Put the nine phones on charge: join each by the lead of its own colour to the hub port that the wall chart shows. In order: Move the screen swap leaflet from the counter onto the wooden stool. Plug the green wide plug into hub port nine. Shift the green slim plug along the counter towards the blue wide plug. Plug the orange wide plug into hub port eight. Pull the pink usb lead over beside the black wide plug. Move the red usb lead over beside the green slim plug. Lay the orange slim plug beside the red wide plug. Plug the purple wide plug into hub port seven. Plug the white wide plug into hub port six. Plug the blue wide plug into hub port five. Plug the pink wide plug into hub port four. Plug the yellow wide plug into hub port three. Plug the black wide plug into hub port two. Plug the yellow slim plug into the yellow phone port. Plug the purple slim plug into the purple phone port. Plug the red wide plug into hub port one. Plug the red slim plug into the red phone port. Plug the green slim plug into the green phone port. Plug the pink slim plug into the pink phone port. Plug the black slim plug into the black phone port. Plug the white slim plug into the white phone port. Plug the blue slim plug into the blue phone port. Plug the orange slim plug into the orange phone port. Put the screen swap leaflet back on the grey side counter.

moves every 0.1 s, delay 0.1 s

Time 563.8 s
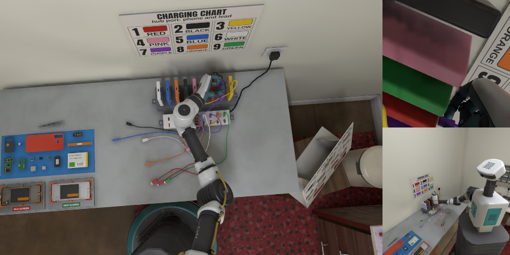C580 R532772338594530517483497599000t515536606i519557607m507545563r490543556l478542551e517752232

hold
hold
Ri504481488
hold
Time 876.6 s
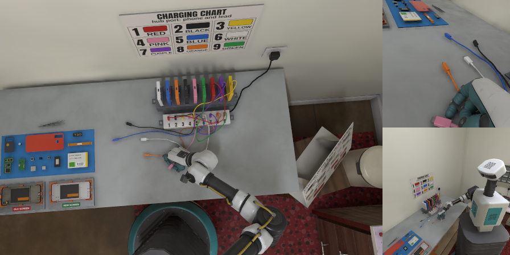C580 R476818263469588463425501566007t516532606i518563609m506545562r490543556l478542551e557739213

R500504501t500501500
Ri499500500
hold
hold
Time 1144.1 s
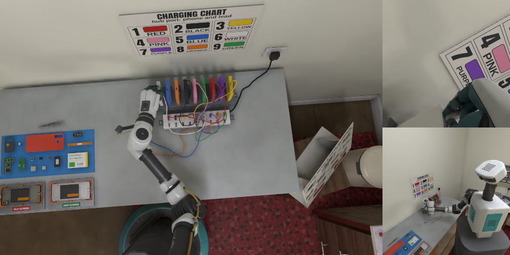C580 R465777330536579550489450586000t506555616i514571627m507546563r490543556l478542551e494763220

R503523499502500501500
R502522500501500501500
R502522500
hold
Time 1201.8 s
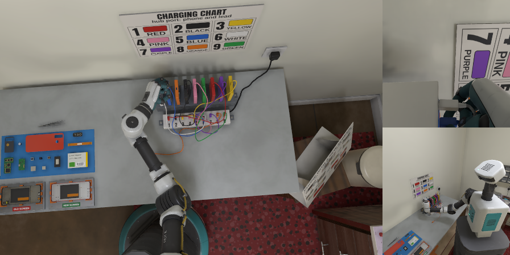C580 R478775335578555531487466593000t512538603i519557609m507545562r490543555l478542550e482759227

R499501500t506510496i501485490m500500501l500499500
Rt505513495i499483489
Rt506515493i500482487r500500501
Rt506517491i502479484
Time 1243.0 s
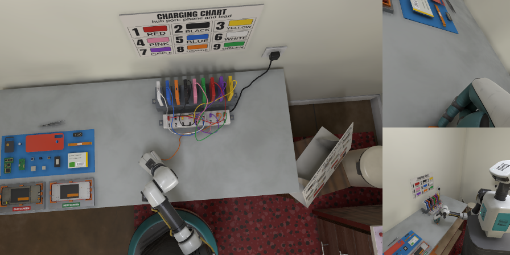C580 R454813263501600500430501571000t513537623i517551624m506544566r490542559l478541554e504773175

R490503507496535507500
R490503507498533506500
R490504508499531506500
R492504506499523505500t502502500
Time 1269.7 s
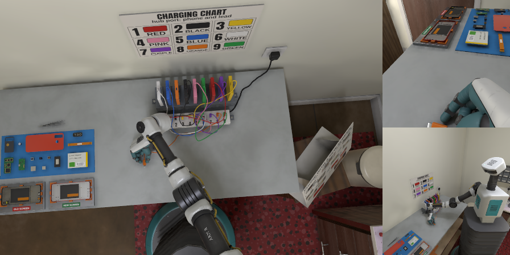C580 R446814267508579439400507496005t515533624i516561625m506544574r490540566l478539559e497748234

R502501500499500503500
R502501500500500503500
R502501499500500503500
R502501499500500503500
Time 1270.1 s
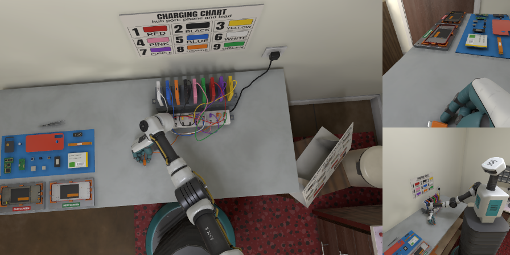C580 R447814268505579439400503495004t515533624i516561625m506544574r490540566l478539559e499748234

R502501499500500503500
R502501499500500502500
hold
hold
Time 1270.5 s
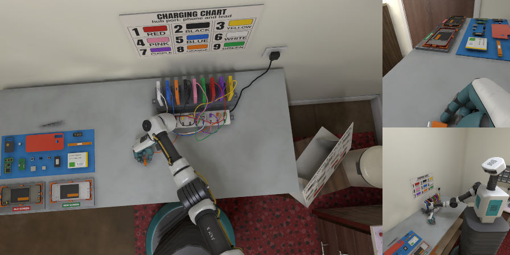C580 R448814268502579439400499495004t515534624i516561625m506544574r490540566l478539559e501749234

R498502499500500496500
R497502499500500493500t499504500i500496500
Rt499504500
R499502499501500498500t499500500
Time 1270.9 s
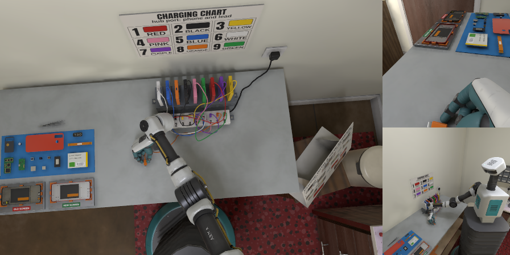C580 R447814268507579438400505495002t515534625i516559625m506544574r490540566l478539559e499748234

Rt501505498i501496498
Rt501514495i502488495m500500497r500500498l501500498
Rt502522491i503481492r500500497
Rt502522491i503481492m500500497l501501497
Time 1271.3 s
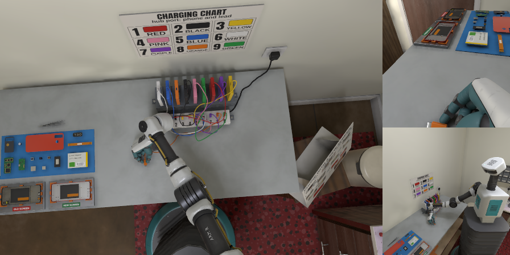C580 R447815268507579439400506496000t516536624i516557624m506544573r490540565l479539558e498748234

Rm500500497r500500497
Rm500500497r500500497l500500498
Rt500513496i502487495m500500497r500500497l500500498
Rt499506498i501493497m500500497r500500497l500500498
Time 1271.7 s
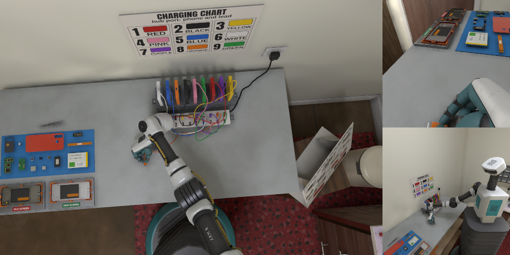C580 R447814268507579439400506496000t517540622i516555624m507544569r490540561l479540556e498748234

Rt498501500i500498499m500500497r500501498l500501498
Rt498501500m500500499r499502500l500501500
Ri501496499m500500501l500500501
Rm500500502r500500502
Rm500500502l501499501
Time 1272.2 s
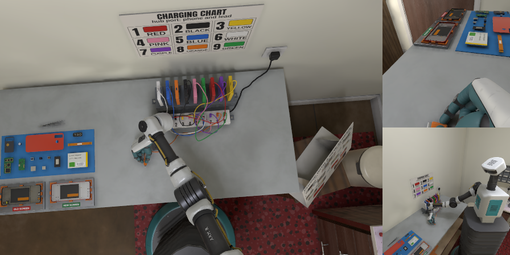C580 R447814268507579439400506496000t517539623i516557624m507544567r490541560l478541555e498748234

Rt497501499
Rt498501500i500497499l500500501
R500501499499499500500t499500500i500499500l499500500
R500499499t500499500i500502500m500500499
R499497499502499499500t500496500i500504500l500500499
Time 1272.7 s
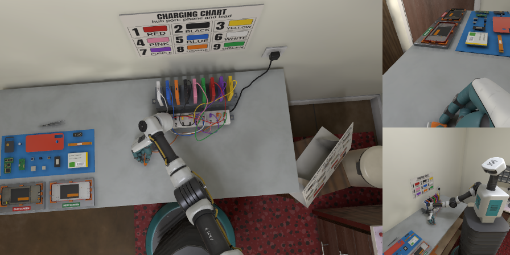C580 R447814268508579439400506495000t517539623i516557625m507544569r490541561l478540556e498747234

R499494499505500498500t500499500i500501500
R499489498507500498500t500494500i499505500m500500501r500500501l501500501
R499488497508499497500t499491501i499507501m500500502r500500502l501499502
R499490498508499497500t499483501i499514501l501499503
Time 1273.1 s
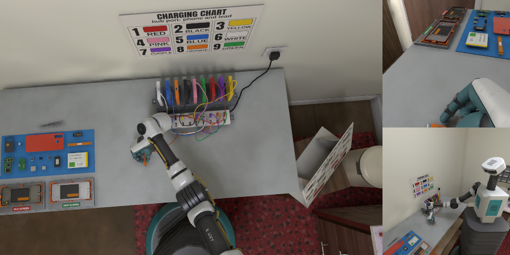C580 R447811268510582443400508495001t517536623i516560625m507544568r490541561l478540555e500752230

R499494498506499497500i499512501m500500502r500500502
Rt499491500m499500502r500500502l500500502
Rm499499504r500500502l500500502
hold
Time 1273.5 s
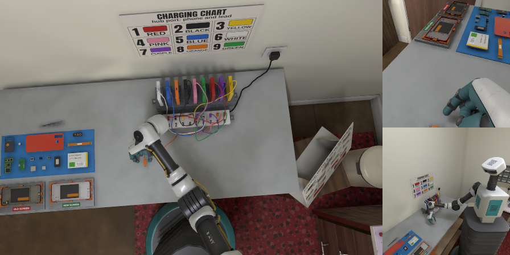C580 R447809268514586450401513495024t515520624i515574626m507544571r490541564l479539558e501756226

Rm500500502r500500501
hold
Rt500497501i500503500
Rt500489502i500512501
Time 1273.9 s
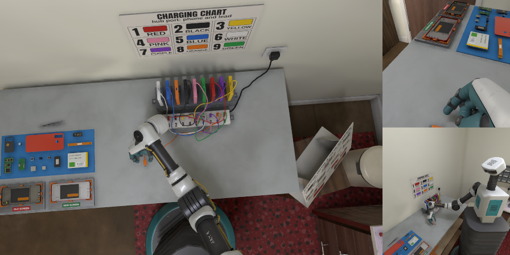C580 R447809268514586450401513494025t515519624i515575626m506543574r490541566l479539559e501756226

Rt500479501i500522500
Rt500475498i500525498
Rt500480497i500518497
hold
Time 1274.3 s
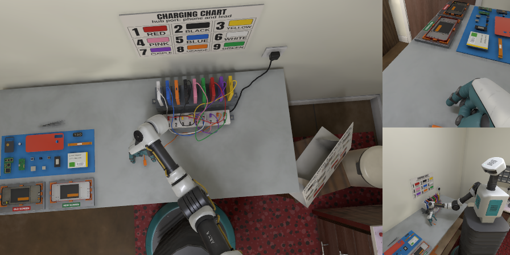C580 R447809268514586450401513494056t515499626i515597626m506544574r490541566l479539559e501756226

hold
hold
Rt500506501i500497501
Rt500511501i500488501
Rt500514500
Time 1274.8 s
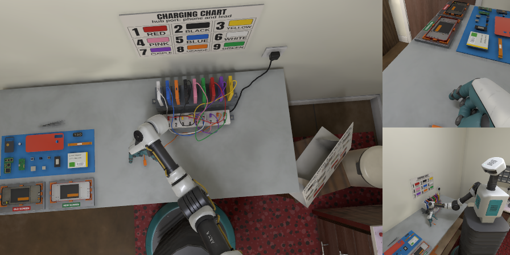C580 R447809268514586450401513494067t515491624i515603625m506544574r490541566l479539559e501756226

Rt500512496i500488496
Rt500511491i500488488
Rt501513484i501487483
Rt501511486i501489487
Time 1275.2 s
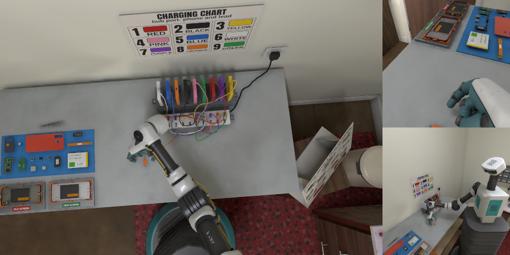C580 R447809268514586450401513494040t515508618i515583618m506544574r490541566l479539559e501756226

Rt501512491i502490494
Rt501510497i502490499
Rt501512499i501488500
Ri500495500
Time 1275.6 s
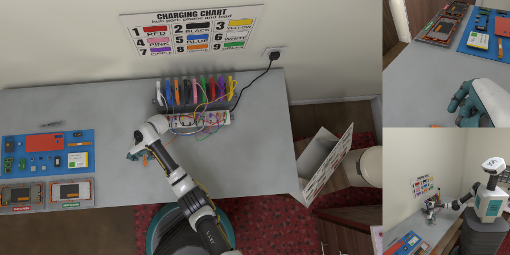C580 R447809268514586450401513494019t517523607i517570608m506544574r490541566l479539559e501756226

Ri500495500
Rt500501500i500499499
Rt499495499i501494498m500500499r500500499l500500499
Rt500501500i500499500m500500501r499500500l500500501
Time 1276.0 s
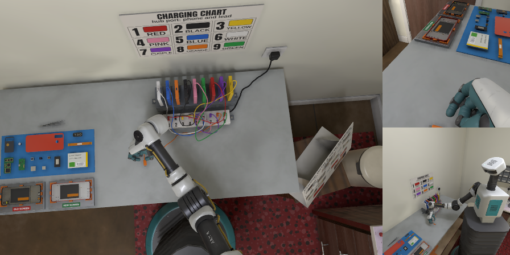C580 R447809268514586450401513494010t517529607i518564608m506544574r490541566l479539559e501756226

Rt501502499i501496499m501500500l500500499
Rt501501500i500501500m500500501r500500501l500500501
Rt500501499i500498499l501500500
Rt500501501i500502501
Ri500501501
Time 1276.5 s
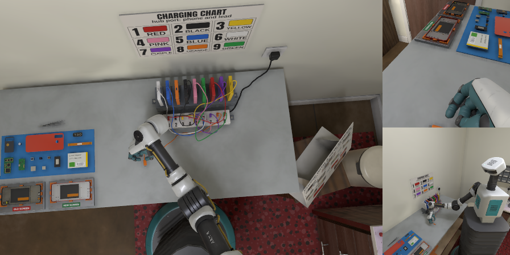C580 R447809268514586450401513494008t518530606i518562607m506543574r490540566l479539560e501756226

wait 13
R500501499
R500502499
R500503498
R500504498
R499504498501499499500
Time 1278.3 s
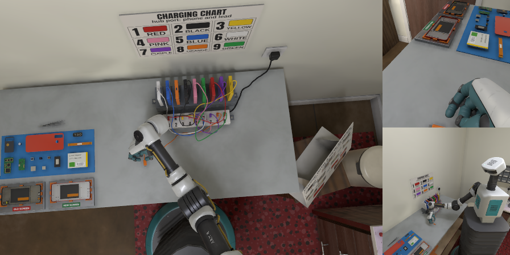C580 R447809268514586450401513495008t518531607i518563608m506543574r490541566l479539560e501756226

R499503498
R499502499
R500503499
R500504498
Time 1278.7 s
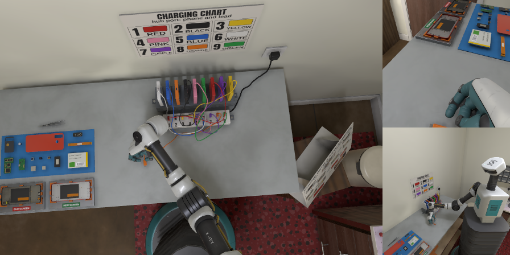C580 R447810267515586451401514494008t518531607i518563608m506543574r490541566l479539560e500756226

R500504498501499500500
R500504498501499499500
R500504498
R500505498
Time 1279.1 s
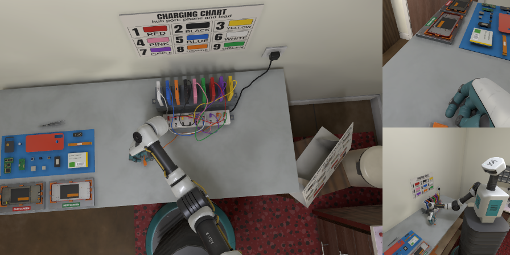C580 R447812267516586452401514493008t518531607i518563608m506543574r490541566l479539560e500756226

R500505498501499499500
R500504498
R499503498
R499503498
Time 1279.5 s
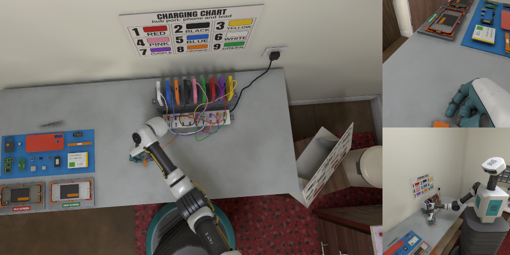C580 R448813267517586453401515492008t518531607i518563608m506543574r490541566l479539560e499756225

hold
R500501499
hold
hold
R501504499501496500500
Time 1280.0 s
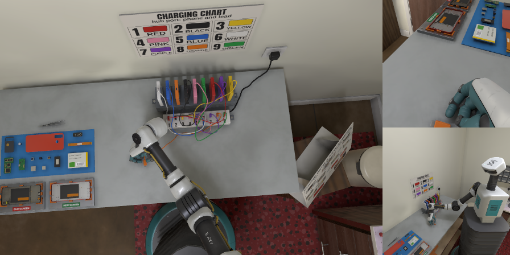C580 R448814266517586453401515492008t518531607i518563608m506543574r490541566l479539560e499756225

R502508498501492500500
R501509498
R501508499500498499500
R500506500
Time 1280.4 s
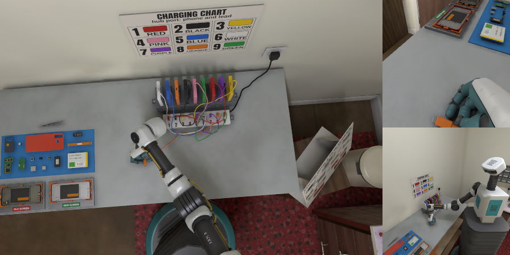C580 R448817266521587454402516485008t518531607i518563608m506543574r490541566l479539560e497754226

R499504500
R500503499
hold
R500502499i499501500
hold
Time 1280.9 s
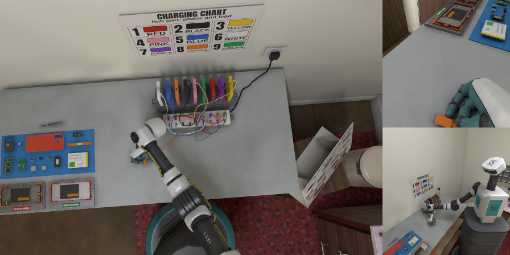C580 R448818266521587454402516485007t518531607i518563608m506543574r490541566l479539560e497753227

hold
R500502499500500500500t500505500i500496501
hold
R501502499500500500500i501496501
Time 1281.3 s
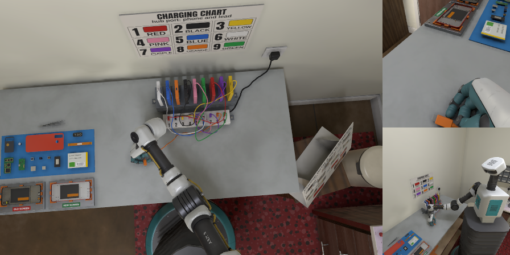C580 R448818266521587454402516485004t518533607i518561608m506543574r490541566l479539560e496753227

Ri501495500
R501502499t500499499i500498499
Rt500501498i500497498m500500498r500500498l500500498
Rt500503498i500496498m500500497r500500497
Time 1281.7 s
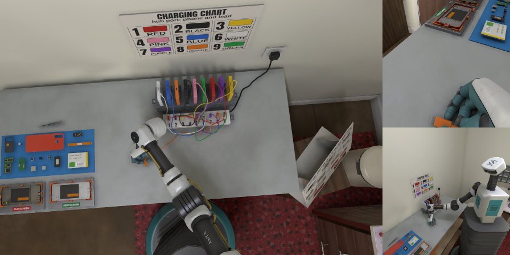C580 R448818266521587454402515485002t518534607i518558608m506543574r490540566l479539560e497753227

R501502499500500501500t500504498m500500497l500500498
R501502500499500503500m500500497r500500497l500501498
R501502500499500505500t501505498i501495498m500500497
Rt500506498r500501498l500501498
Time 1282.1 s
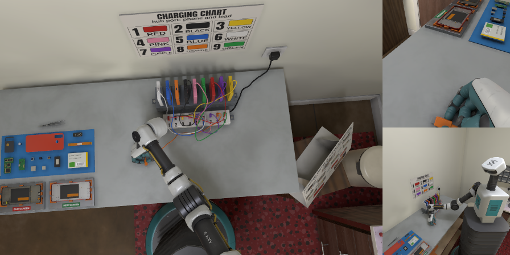C580 R448818266518587454402513485002t518534606i518558608m506544570r490540562l479540557e497753227

Rt500506497i501494497m500500498r500501498l500500498
hold
Rt500507497i501493497m500501498r499501498l500500498
Rt501508496i502492496m500501498r499501498l500501498
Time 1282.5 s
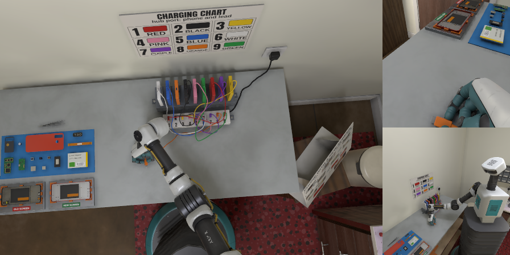C580 R448818266516587454402510485002t518534606i518558608m506544568r490541560l479540555e498753228

hold
R500501499t500507497i501493497m500500499r500500499
R500501499500500501500t500502499i500498499m500499500r500500501l500500501
R500500499499500502500t500499500i499501500m500500501l500499501
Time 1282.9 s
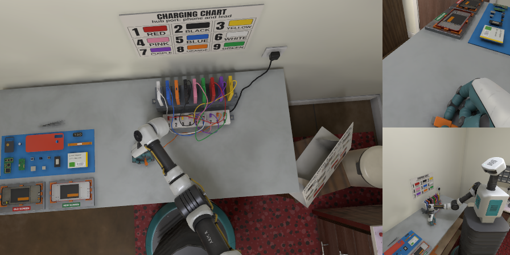C580 R449818266516587454402510485002t518534606i519558608m506544566r490542559l478541553e498753227

R500497499497500503500t500496501i499503500m500500501
R500493499495501504500t500499500i500501500
R499486500493501504500t499494500i499507500m500500502r500499501l501500501
R499482500492500503500r500498503l501499502
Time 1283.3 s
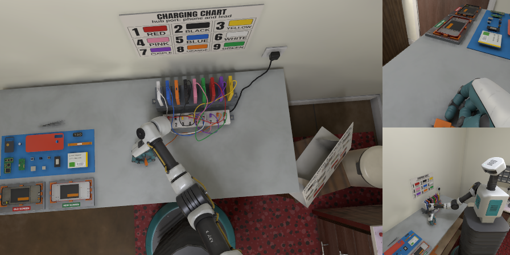C580 R449816266512585449401505485005t518532606i518560608m506544567r490542560l478540554e500753229

R499483500493500503500t499489500i498514500m500499505r500499504l501499504
R500488499495500502500t499490501m500499505r500499504l500499504
R500494499t499492500m500500505r500500502l500500503
R500498498r500500502
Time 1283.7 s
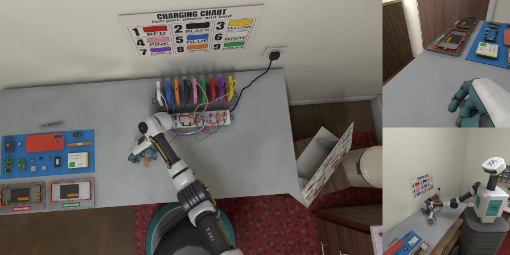C580 R448810266509581442401500485023t517521607i516574608m506543572r490540564l478539558e500751232

hold
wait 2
Rt500498504i499503505
Rt503491513i498513514
Rt501481517i499524516
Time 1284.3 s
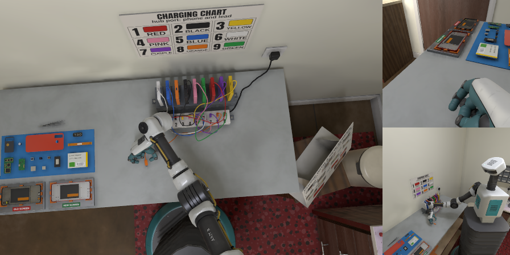C580 R448809266509581442401500485028t516517609i515577611m506544574r490541565l478539559e501751231

Rt498474512i500525509
Rt498480505
Rt498488499i501506499
hold
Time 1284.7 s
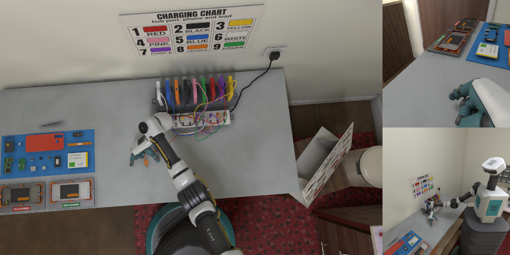C580 R448809266509581442401500485069t516490624i515605624m506544574r490541565l478539559e501751231

hold
Rt500508501i500495502
Rt500516501i500488502
Rt500515501
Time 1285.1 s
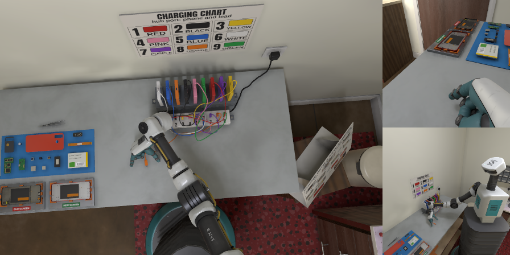C580 R448809266509581442401500485066t515493624i515603625m506544574r490541565l478539559e501751231

Rt500512500i500488500
Rt500513500i500490500
Rt500514500i500489500
Rt500514500i500489500
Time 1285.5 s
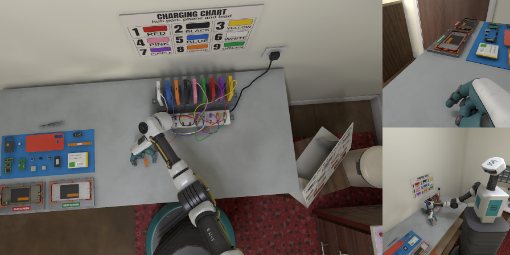C580 R448809266509581442401500485040t515511624i515587626m506544574r490541565l478539559e501751231

Rt500510500i500489500
Rt500508500i500489500
Rt500508500i500488500
Rt500509500i500487500
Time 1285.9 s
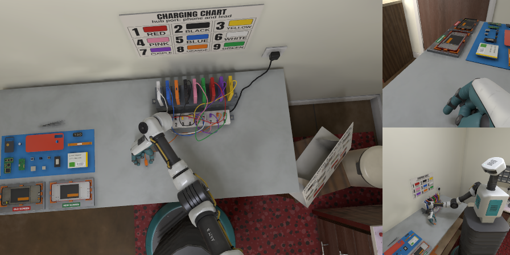C580 R448809266509581442401500485020t515524625i515573626m506544574r490541565l478539559e501751231

Rt500502499i500495499
Rt501510497i501489497m500500498r500500498l501500499
Rt500501499i500496499m500499500r500500501l501500500
Rt501508498i501490498m500500498r500500499l500500499
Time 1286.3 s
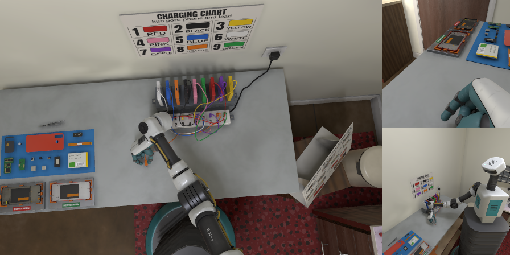C580 R448809266509581442401500485005t516532623i516561624m506544573r490541565l479539559e501751231

Rt501512497i502487496m500500497r500500497l500500498
Rt501515495i502485494m500500497r500500497l501500497
Rt499494502i499506502m500500502r500500502l500500502
Rt499494502i499506502m500500501r500500501l500500501
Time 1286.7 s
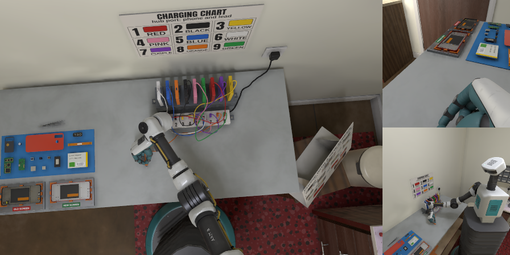C580 R448809266509581442401500485000t516540621i517551622m506544571r490540563l479539557e501751231

Rt499492503i498510503m500500502r500500502l500500502
Ri499506502m500500502r500500502l500500501
Rt500498501r500500502
Rr500500501
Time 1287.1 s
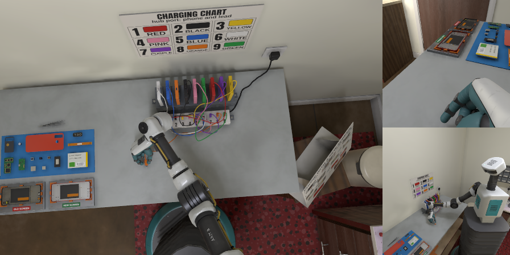C580 R448809266509581442401500485006t515532624i515561625m507544574r490540566l478539559e501751231

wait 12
R499501500
R499501501
R499501501
hold
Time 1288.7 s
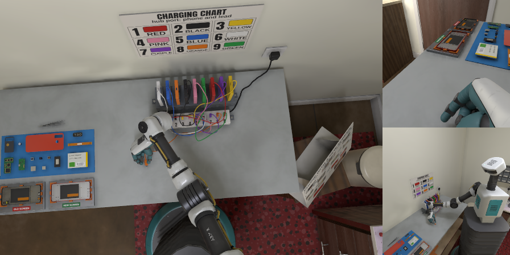C580 R448809266509581442401500485006t515532624i515562626m507544575r490540566l478539559e500750232

R499502500500501500500
hold
R500501501
R500501501
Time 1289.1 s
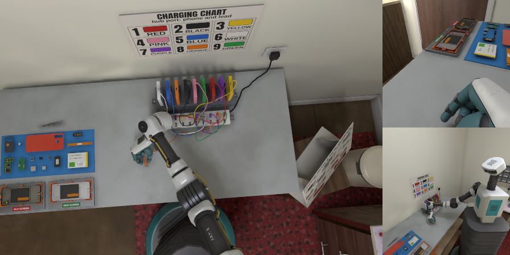C580 R448810266508581442401500486006t515532624i515562626m507544575r490540566l478539559e500750232

R499502501
R499502501
R499501501
R499502501501501500500
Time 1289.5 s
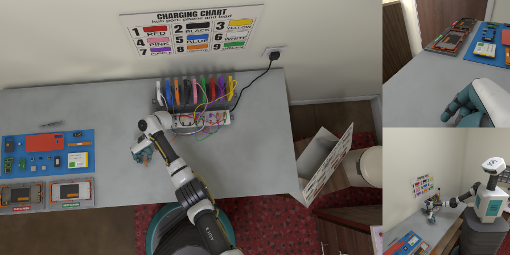C580 R448810267508581441401500486006t515532624i515562626m507544575r490540566l478539559e499748234

R499502501
R499502501
R499502501
R499502501
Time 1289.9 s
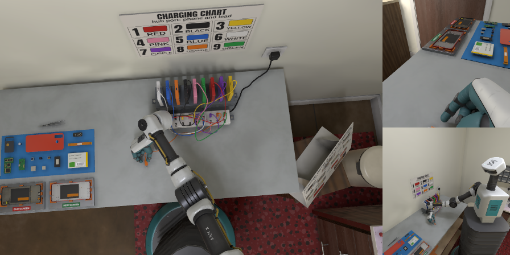C580 R448811268508581442401500487006t515532624i515562626m507544575r490540566l478539559e499748234

hold
hold
hold
R499503496500498501500
R499506494499496502500
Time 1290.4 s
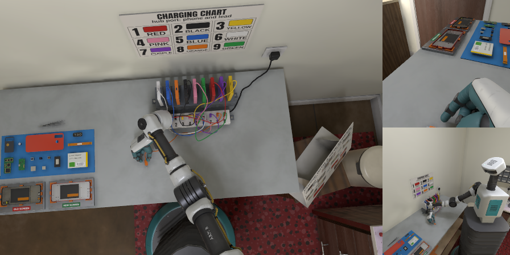C580 R447811269508581442401500486006t515532624i515562626m507544575r490540566l478539559e498747235

R499506495
R499504498500499500500
R500504499
R500503499
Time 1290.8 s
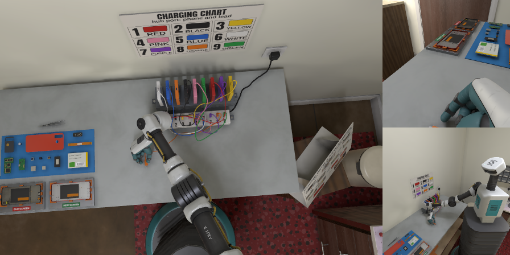C580 R447813267509581442401498483006t515532624i515562626m507544575r490540566l478539559e496744236

R499502499
R499502499
hold
hold
